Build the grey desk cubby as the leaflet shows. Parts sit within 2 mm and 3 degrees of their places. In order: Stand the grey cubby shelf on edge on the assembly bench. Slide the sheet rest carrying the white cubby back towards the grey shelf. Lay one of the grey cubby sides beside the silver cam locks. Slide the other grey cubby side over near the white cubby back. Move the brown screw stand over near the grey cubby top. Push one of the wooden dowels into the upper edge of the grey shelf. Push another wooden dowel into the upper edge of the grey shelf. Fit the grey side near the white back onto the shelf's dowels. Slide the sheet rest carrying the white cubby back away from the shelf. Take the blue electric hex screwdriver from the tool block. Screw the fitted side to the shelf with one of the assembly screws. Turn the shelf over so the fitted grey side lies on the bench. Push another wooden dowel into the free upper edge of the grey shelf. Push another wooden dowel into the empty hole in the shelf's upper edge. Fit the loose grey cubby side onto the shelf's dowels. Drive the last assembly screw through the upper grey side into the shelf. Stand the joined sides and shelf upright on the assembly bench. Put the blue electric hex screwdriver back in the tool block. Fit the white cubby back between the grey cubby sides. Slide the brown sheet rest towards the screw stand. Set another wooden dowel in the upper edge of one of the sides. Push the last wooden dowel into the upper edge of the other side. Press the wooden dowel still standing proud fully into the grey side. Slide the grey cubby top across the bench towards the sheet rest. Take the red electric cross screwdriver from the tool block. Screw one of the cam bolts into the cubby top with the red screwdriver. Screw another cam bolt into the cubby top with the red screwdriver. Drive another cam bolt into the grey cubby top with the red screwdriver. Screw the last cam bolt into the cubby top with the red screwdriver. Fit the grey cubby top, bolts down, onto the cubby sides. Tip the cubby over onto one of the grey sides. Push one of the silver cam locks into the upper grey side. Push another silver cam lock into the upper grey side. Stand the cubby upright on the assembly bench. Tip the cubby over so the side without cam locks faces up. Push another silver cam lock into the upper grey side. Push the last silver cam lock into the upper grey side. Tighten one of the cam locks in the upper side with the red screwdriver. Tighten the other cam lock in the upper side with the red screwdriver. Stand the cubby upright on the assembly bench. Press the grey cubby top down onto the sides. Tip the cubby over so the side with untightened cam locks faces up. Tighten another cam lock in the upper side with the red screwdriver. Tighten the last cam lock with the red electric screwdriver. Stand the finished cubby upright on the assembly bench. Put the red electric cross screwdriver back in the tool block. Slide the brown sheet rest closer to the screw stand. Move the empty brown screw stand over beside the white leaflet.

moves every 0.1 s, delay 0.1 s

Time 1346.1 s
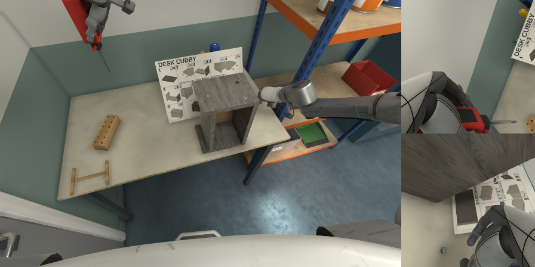C556 R577669407521590539412499548012t516531622i518571624m507547580r490544571e624574311 L427568377447585496505498400035t514476634i523424636m506424635r489425631e394492299 E495556

R495524533498513500500 Lt513449475
R496521521500508500500 Lt513449475
R496518509501504500500 Lt513449475
R497511501 Lt513449475
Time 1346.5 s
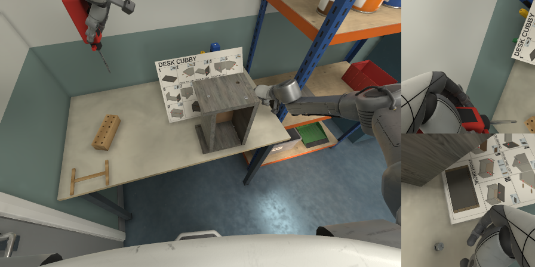C556 R577680419526591533421500561012t516531622i518571624m507547580r490544571e609583320 L427569377447585495505498400035t514476634i523424636m506424635r489425631e394492298 E495556

Lt513449475
Lt513449475
Lt513449475
Lt513449476
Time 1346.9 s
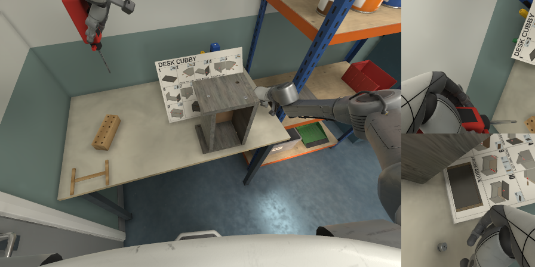C556 R576682419526591534421500562012t516531622i518571624m507547580r490544571e606587320 L427568377447585496505498400035t514476634i523424636m506424635r489425631e394492299 E495556

Lt513449476
Lt513449476
R499498499 Lt513449476
Lt513449476r499508498
Lt513449476
Lt513449476r500508498
Lt513449476
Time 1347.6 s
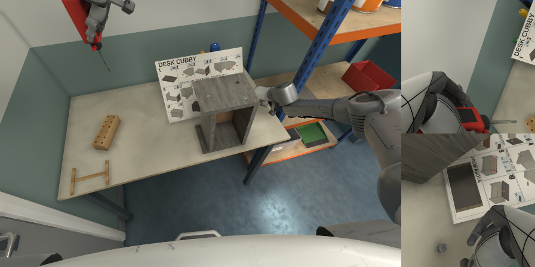C556 R576682419526590534421500562012t516531622i518571624m507547580r490544571e606587320 L427568377447585495505498400035t514476634i523424636m506424635r488425631e394492299 E495556

R498503496 Lt513449476
R495512492 Lt513449476
R493519489499500500500 Lt513449476
R494518490 Lt513449476
R496514493 Lt512449476
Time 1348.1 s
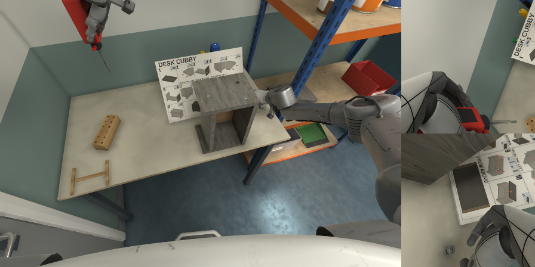C556 R574687417526591533421500562012t516531622i518571624m507547580r490544571e604590318 L427568377447585495505498400035t514476634i523424636m506424635r489425631e394492299 E495556

R498511496 Lt512449476
R499508498 Lt512449476
R499504499 Lt512449476
Lt512449476
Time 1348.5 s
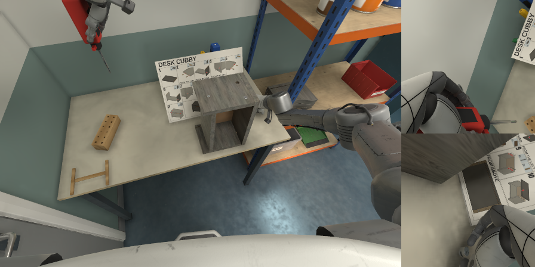C556 R573692416526591533421500562012t516531622i518571624m507547580r490544571e602596317 L427568377447585495505498400035t514476634i523424636m506424635r489425631e394492299 E495556

R500498498 Lt512449476
Lt512449476
Lt512449476
Lt512449476
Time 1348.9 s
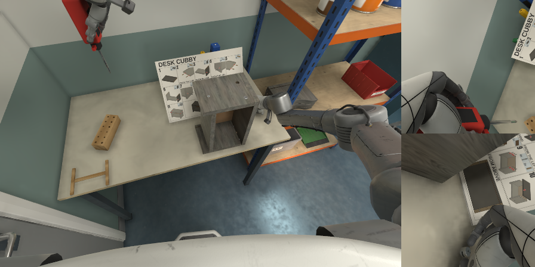C556 R573693416526591533421500562012t516531622i518571624m507547580r490544571e601596317 L427568377447585495505498400035t514476634i523424636m506424635r489425631e394492299 E495556

Lt512449476i499529490
Lt512449476
R501498498 Lt512449476
Lt512449476
R500499498 Lt512449476
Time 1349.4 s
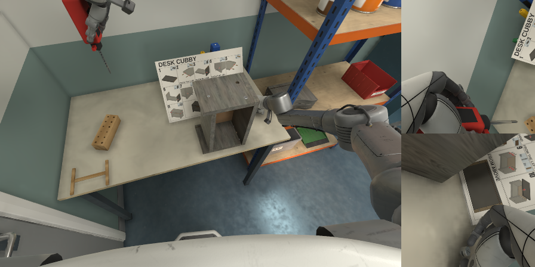C556 R573692416526591533421500562012t516531622i518571624m507547580r490544571e602596317 L427568377447585495505498400035t514476634i524424636m506424635r489425631e394492299 E495556

Lt512449476
Rt500501500i500499500 Lt512449476
Rt501505500i501495500 Lt512449476
Lt512449476
Rt501505500i501495500 Lt512449476
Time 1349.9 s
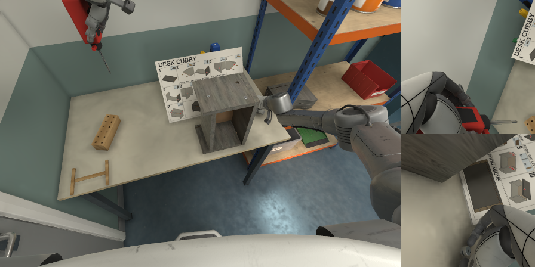C556 R573693416526591533421500562010t517532622i518570624m507547580r490544571e602596317 L427568377447585495505498400035t514476634i524424636m506424635r489425631e394492299 E495556

Rt501505500i500495500 Lt512449476
Rt501505500i500495500 Lt512449476
Rt500501500i500499500 Lt512449476
Rt500502499i501497498m500500499r500500499 Lt512449476
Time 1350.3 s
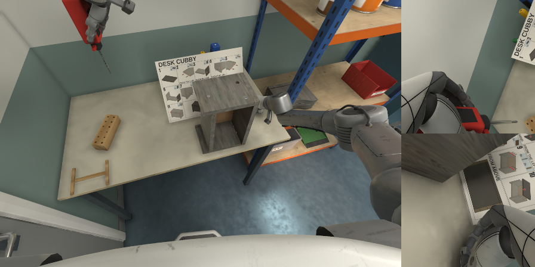C556 R573693416526591533421500562002t517537623i519565624m507547580r490544571e602596317 L427568377447585495505498400035t514476634i524424636m506424635r489425631e394492299 E495556

Rt500504498i501495497m500500496r500500497 Lt512449476
Rt500504498 Lt512449476
Rt500505498i500495498m500500496r500500497 Lt512449476
Rt500505499m500500497r500500497 Lt512449476
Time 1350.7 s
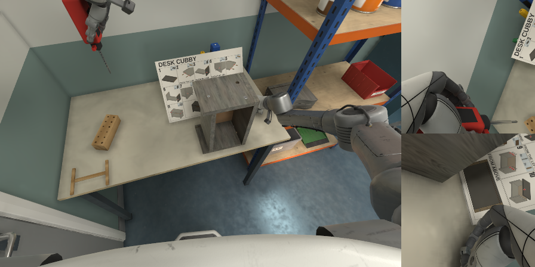C556 R573693416526591533421500562002t518538622i519564623m507547577r490544569e602596317 L427568377447585495505498400035t514476634i524424636m506424635r489425631e394492299 E495556

Rt500505499m500500497r500500497 Lt512449476
R500498498t500505499m500500497r500500497 Lt512449476
R500495498 Lt512449476
R500491498t500504499i501495498m500500497r500501498 Lt512449476
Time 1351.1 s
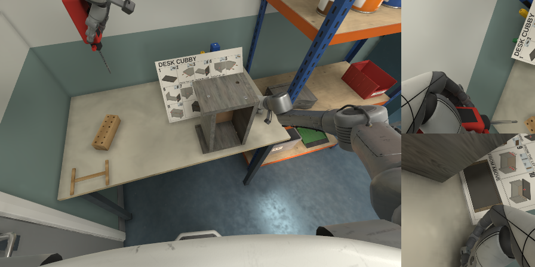C556 R573693416526591533421500562001t518538622i519564624m507547573r490544565e602596317 L427568377447585495505498400035t514476634i524424636m506424635r489425631e394492299 E495556

R500488499 Lt512449476
R499487499 Lt512449476m500514495
R499482498t500504499m500501499r499501498 Lt512449476
R500476498 Lt512449476
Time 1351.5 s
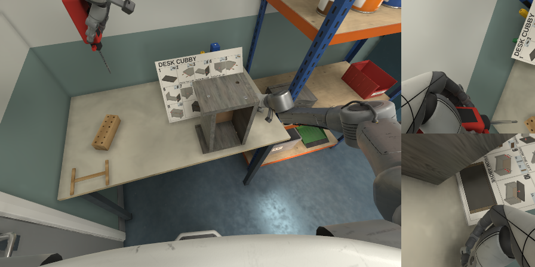C556 R573689416526591533421500562001t518538622i519564624m507547570r490545563e604592318 L427568377447585495505498400035t514476634i524424636m506424635r489425631e394492299 E495556

R500469495501501500500 Lt512449476
R501464491501503500500 Lt512449476
R503456487502505500500 Lt512449476
R504450484502507501500 Lt512449476
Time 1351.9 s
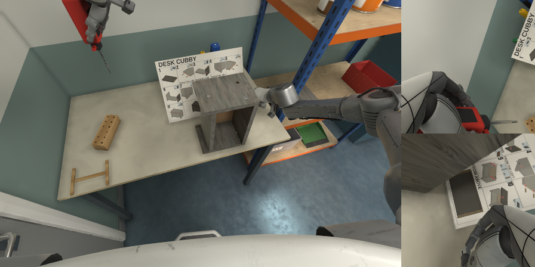C556 R574678414527590534423499563002t518538622i519564624m507548570r489545561e612580319 L427568377447585495505498400036t514476634i524424636m506424635r489425631e394492298 E495556

R504446482502508501500 Lt512449476
R504445482502508501500 Lt512449476
R503444482503508501500 Lt512449476
R503444482503508501500e513454493 Lt512449476
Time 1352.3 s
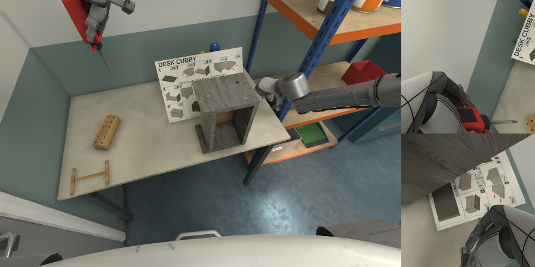C556 R575656408529589534430496571002t518538622i519564624m507548570r489545561e622560317 L427568377447585495505498400036t514476634i524424636m506424635r489425631e394492299 E495556

R501445482502509500500 Lt512449476
R497445482502510500500 Lt512449476
R487448482501513499500t500505499 Lt512449476
R477450484500516498500t500505499e485463510 Lt512449476
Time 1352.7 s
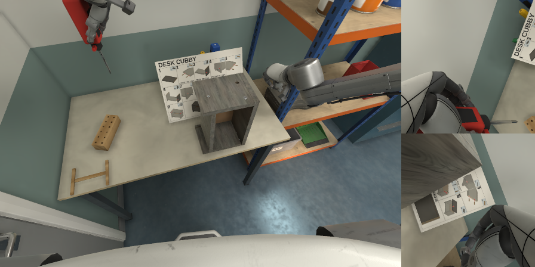C556 R576634401532588534439492579002t518538622i519564624m507548570r489545561e628542312 L427569377447585495505498400036t514476634i524424636m506424635r489425631e394492299 E495556

R467457485498518496500t500505498 Lt512449476
R460463487497519496500t500504498 Lt512449476
R457467487497520495500t500504498 Lt512449476
R457469487497520495500t500504499e451480532 Lt512449476
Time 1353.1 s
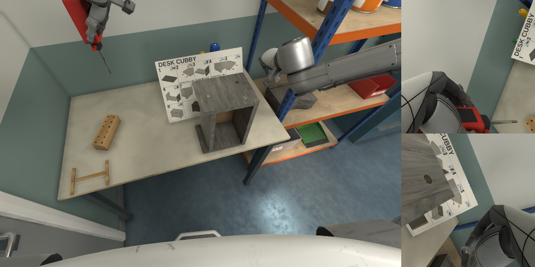C556 R565616395542588524460494591001t518538622i519564624m507548570r489545561e620529317 L427568377447585495505498400036t514476634i524424636m506424635r489425631e394492299 E495556

R458473487497520498500t500504499e450481529 Lt512449476
R458478487497519501500t500504499e452486525 Lt512449476
R463489488498516503500t500504499e462495520 Lt512449476
R470499490498512506500t500504499e472503515 Lt512449476
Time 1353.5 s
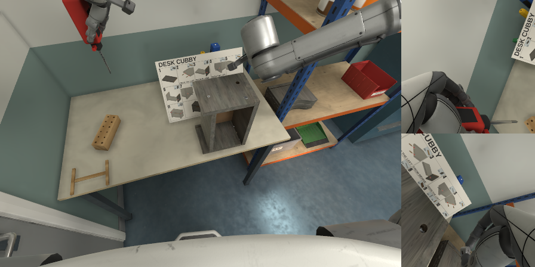C556 R549606389548587508487499599002t518538622i519564624m507548570r489545561e603521327 L427569377447585495505498400036t514476634i524424636m506424635r489425631e394492299 E495556

R481509494499508506500t499504499 Lt512449476
R490514496500505504500t499504499 Lt512449476
R496512498t499504499 Lt512449476
Rt499505499 Lt512449476
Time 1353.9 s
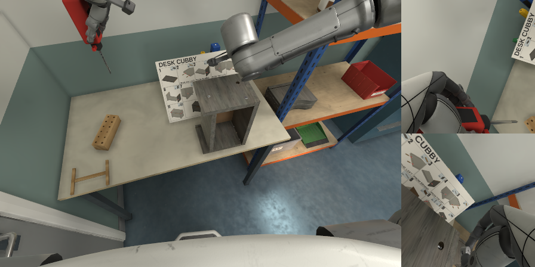C556 R540609386543591500500500600002t518538622i519564624m507548570r489545561e596523332 L427569377447585495505498400036t514476634i524424636m506424635r489425631e395492299 E495556

Rt499505499 Lt512449476
Rt499505499 Lt512449476
R500499498t499504498 Lt512449476
R495504498501500499500t499504498 Lt512449476
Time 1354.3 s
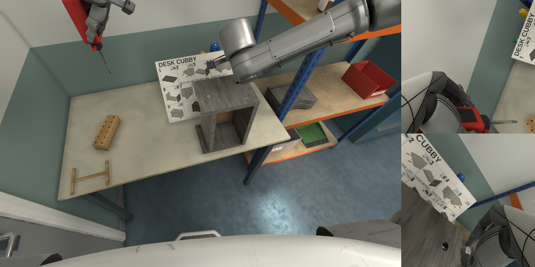C556 R540610386542591500500500600002t518538622i519564624m507548570r489545561e595525332 L427569377447585495505498400036t514476634i524424636m506424635r489425631e394492299 E495556

R490510499t499504498 Lt512449476
R489511499502499498500t499504499 Lt512449476
R492509499503499498500t499504499 Lt512449476
R496506498503500498500t499504499 Lt512449476
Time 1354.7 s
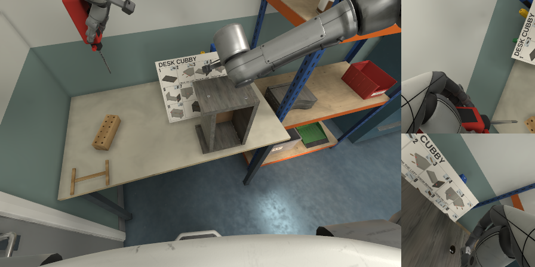C556 R537613386544590502500498600002t518538622i519564624m507548570r489545561e592527334 L427569377447585495505498400036t514476634i524424636m506424635r489425631e394492299 E495556

R499505498502500499500t499505499 Lt512449476
R500504498502500499500t499505499 Lt512449476
R500504498503500499500t499505499 Lt512449476
R500502498502500499500t499504499 Lt512449476
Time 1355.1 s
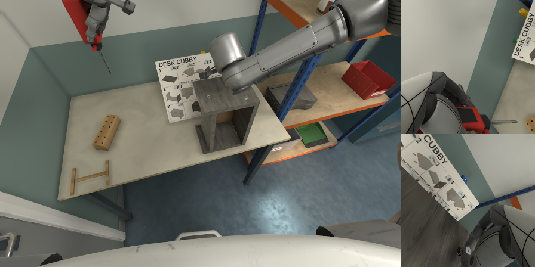C556 R536616386546589505499495600002t518538622i519564624m507548570r489545561e590530335 L427569377447585495505498400036t514476634i524424636m506424635r489425631e394492299 E495556

Rt499504498 Lt512449476
Rt499505498 Lt512449476
Rt499505499 Lt512449476
Rt499504499 Lt512449476
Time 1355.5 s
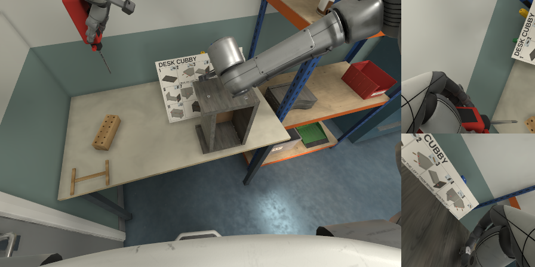C556 R536617386546588506499493600002t518538622i519564624m507548570r489545561e589530335 L427569377447585495505498400036t514476634i524424636m506424635r489425631e394492299 E495556

Rt499504499 Lt512449476
R501499499t499504498 Lt512449476
Rt499505499 Lt512449476
R501500499t499505499 Lt512449476
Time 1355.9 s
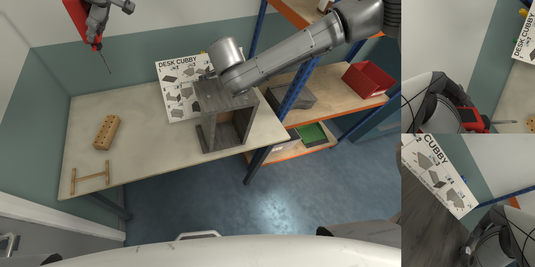C556 R536617386546588506499493600002t518538622i519564624m507548570r489545561e589530336 L427569377447585495505498400036t514476634i524424636m506424635r489425631e394492299 E495556

Rt499504499 Lt512449476
Rt499504498 Lt512449476
Rt499504498 Lt512449476
Rt499505499 Lt512449476
